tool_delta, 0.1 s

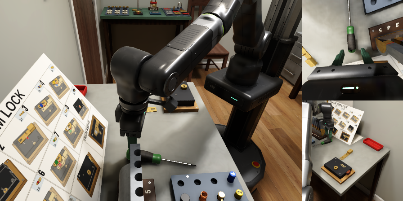R -29 413 383, 0 100 1, -13 1 -99, 53. Base. Camera 489, 2 58 81, 100 -3 0

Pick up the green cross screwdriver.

R500500507500500500500 B500500500
